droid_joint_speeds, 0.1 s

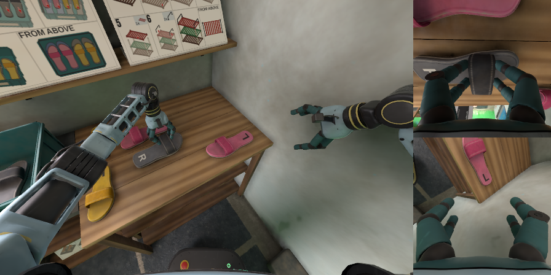R joints 6 64 11 126 78 -82 26, 465 -298 233, 49 31 -82, 86 1 52, 94, tips 18 -55 131, 19 56 131, -19 55 131, -19 -55 131. L joints 57 18 -42 56 -128 100 -37, 577 190 61, -10 -10 -99, 52 -85 4, 40, tips 19 27 130, 19 -29 131, -19 -29 130, -19 27 130. Torso joints 661. Base. Head 0 50. Camera 131 -1 596, 64 0 -77, 0 -100 0

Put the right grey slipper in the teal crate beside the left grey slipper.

[0.00, 0.00, 0.00, -0.01, 0.00, 0.00, -0.01, 0.15, 0.000, 0.000, 0.000, 0.000, 0.000, 0.000, 0.000, 0.000, 0.000, 0.000, 0.000, 0.000, -0.36, 0.55, 0.42, 1.11, 0.27, 0.22, 0.61, 0.78, 0.000, 0.000, 0.000, 0.000, 0.000, 0.000, 0.000, 0.000, 0.000, 0.000, 0.000, 0.000, 0.000, 0.000, 0.000, 0.00, 0.00, 0.00]
